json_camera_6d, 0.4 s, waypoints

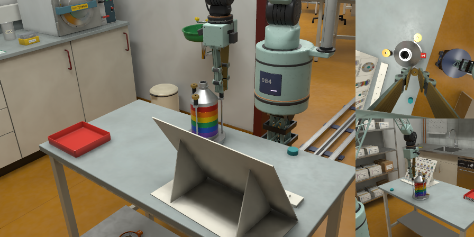R 166 -127 1443, 6 90 44, 54 -40 74, 25. Base. Camera 756, -6 -90 -44
{"arm": {"position": [0.166, -0.127, 1.443], "rotation": [-0.838, -0.189, 0.511, 0.541, -0.400, 0.740], "gripper": 0.025}, "base": [0.000, 0.000, 0.000]}

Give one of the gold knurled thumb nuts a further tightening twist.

{"arm": {"position": [0.166, -0.127, 1.444], "rotation": [-0.633, -0.302, 0.713, 0.772, -0.323, 0.548], "gripper": 0.016}, "base": [0.000, 0.000, 0.000]}
